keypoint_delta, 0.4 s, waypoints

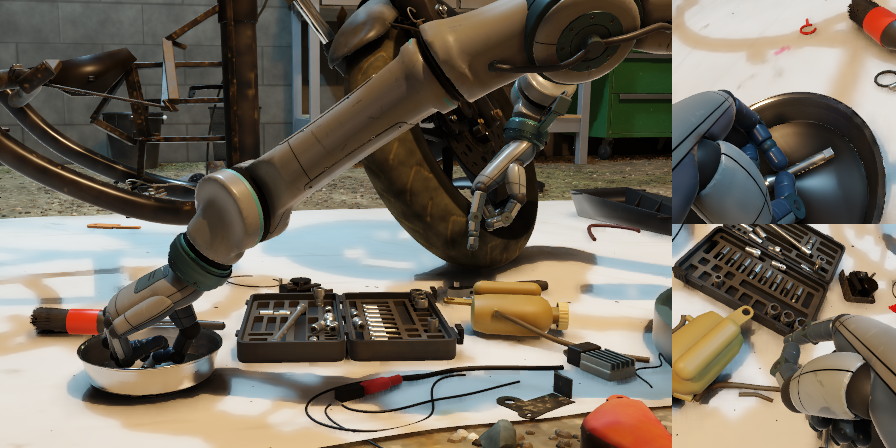R 252 181 1030, 27 93 -24, -96 27 -3, 0, tips 32 78 94, 29 110 116, 5 29 74, -8 26 69, -19 28 64. L -200 278 759, -2 97 25, 100 0 7, 0, tips 17 -38 104, 20 -54 102, 7 -34 79, -8 -29 71, -17 -31 63. Camera 294, 0 16 99, 100 0 0

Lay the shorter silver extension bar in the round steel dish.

R500500500t500500501i500499500m500500500r500500500l501500500 L501502500500500500500500500t500504501i500497501m500500500r500500500l501500500
